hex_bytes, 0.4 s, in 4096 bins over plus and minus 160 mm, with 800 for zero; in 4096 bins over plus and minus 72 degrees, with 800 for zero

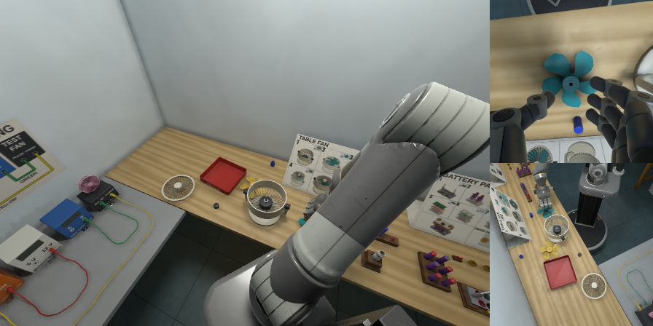R 331 781 406, -3 100 1, -84 -3 54, 52, tips 0 -39 176, 30 37 178, 0 37 178, -30 37 178. Base. Head -27 46. Camera 891, 0 72 70, 100 0 0

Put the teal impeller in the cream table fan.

7FD7FF862800800800A74800800800800800800800800800800800800800800800800800
